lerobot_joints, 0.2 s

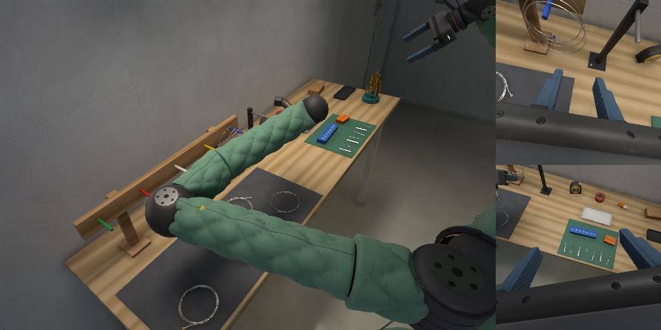R joints 81 64 -35 125 -87 85 6, 629 -289 422, 61 44 -66, 73 -64 25, 110. L joints 93 45 -83 125 -131 105 96, 747 175 184, 67 30 -68, 42 -91 0, 44. Torso joints 500. Base. Camera -9 648 763, 70 -35 -62, -48 -88 -5
{"right_j1.pos": 80.9, "right_j2.pos": 64.2, "right_j3.pos": -35.4, "right_j4.pos": 125.4, "right_j5.pos": -87.0, "right_j6.pos": 85.4, "right_j7.pos": 6.0, "right_grip.pos": 100, "left_j1.pos": 93.1, "left_j2.pos": 44.6, "left_j3.pos": -83.3, "left_j4.pos": 124.6, "left_j5.pos": -130.9, "left_j6.pos": 104.9, "left_j7.pos": 95.9, "left_grip.pos": 40, "t1.pos": 499.8, "forward.pos": 0.0, "left.pos": 0.0, "turn_left.pos": 0.0}

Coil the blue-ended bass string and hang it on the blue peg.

{"done": true}
